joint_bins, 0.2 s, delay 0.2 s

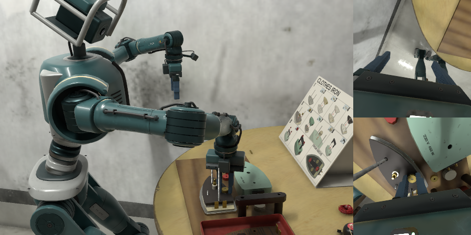R joints 95 41 -113 105 89 -70 -7, 440 -174 831, 0 0 -100, 94 -34 0, 20. L joints 95 73 -77 126 -78 104 -126, 341 297 1009, 0 1 -100, 0 -100 -1, 110. Torso joints 353. Base. Camera 203 -1235 1467, 9 93 -35, 99 -10 -4

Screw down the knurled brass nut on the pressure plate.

125 129 132 128 126 126 213 1 128 128 128 128 128 128 128 255 128 128 128 128
